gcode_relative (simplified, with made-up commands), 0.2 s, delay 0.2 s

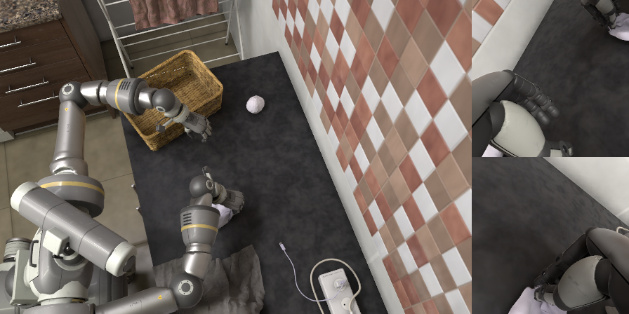R 723 187 41, 0 0 -100, 99 -14 0, 0, tips 12 32 105, 18 41 105, 4 40 106, -11 38 103, -24 40 92. L 621 404 133, 0 0 -100, -93 38 0, 28, tips 13 -19 105, 18 -60 105, 3 -60 105, -10 -60 102, -23 -62 92. Camera 708 -334 1529, 2 42 -91, 99 -10 -2

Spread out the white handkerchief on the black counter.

T1 G91 G1 X6.1 Y0.9 Z-8.3 A-0.1 B0.0 C-7.5 S0.2
T2 G91 G1 X0.0 Y0.0 Z0.0 A0.0 B0.0 C0.0 S28.1
